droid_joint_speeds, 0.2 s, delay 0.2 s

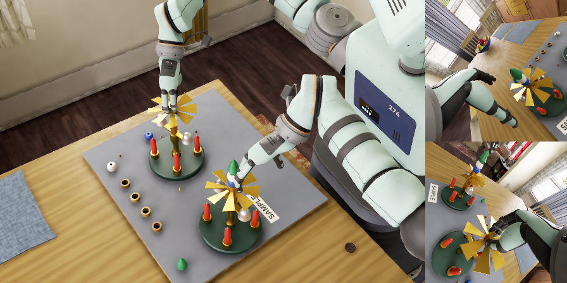R joints 101 99 -83 111 133 -58 -5, 509 -290 219, 2 1 -100, 65 76 2, 14, tips 13 26 104, 20 51 105, 6 54 105. L joints 117 48 -70 118 115 -117 134, 467 15 273, 0 0 -100, -100 0 0, 81, tips 13 10 103, 18 -89 104, 3 -90 105. Torso joints 160. Camera 827 470 1049, -32 -56 -76, -87 49 0

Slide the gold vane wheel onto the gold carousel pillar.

[-0.10, 0.00, -0.03, 0.04, -0.10, 0.14, -0.06, 1.00, 0.000, 0.000, 0.000, 0.000, 0.000, 0.000, 0.000, 0.000, 0.000, 0.00, 0.00, 0.00, 0.00, 0.00, 0.00, 0.00, 0.00, 0.000, 0.000, 0.000, 0.000, 0.000, 0.000, 0.000, 0.000, 0.000, 0.000]
